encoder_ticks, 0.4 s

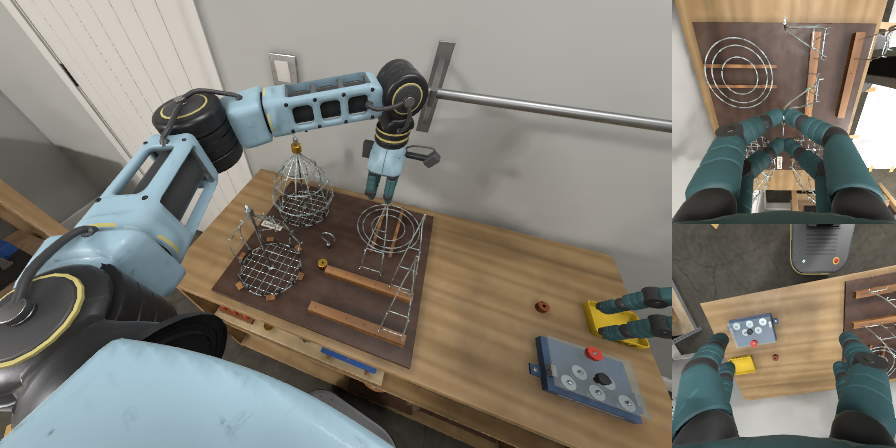R joints 110 71 -90 121 105 -103 -39, 386 -274 348, 0 0 -100, 0 100 0, 112, tips 19 -66 131, 19 66 131, -19 66 131, -19 -66 131. L joints 93 36 -85 89 -88 96 -118, 517 152 285, 0 0 -100, -99 -17 0, 0, tips 19 6 130, 19 -7 130, -19 -5 130, -19 6 130. Torso joints 768. Base. Head 30 50. Camera 121 38 664, 55 32 -77, 50 -87 0
3299,2860,1024,3424,3247,879,1608,112,19,-66,131,19,66,131,-19,66,131,-19,-66,131,3104,2461,1080,3057,1045,3145,708,0,19,6,130,19,-7,130,-19,-5,130,-19,6,130,768,0,0,2048,2389,2617

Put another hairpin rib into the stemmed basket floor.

3299,2860,1024,3424,3247,879,1608,112,19,-66,131,19,66,131,-19,66,131,-19,-66,131,3107,2460,1083,3056,1048,3150,708,0,19,-6,124,19,10,121,-19,13,120,-19,-11,120,768,0,0,2048,2389,2617
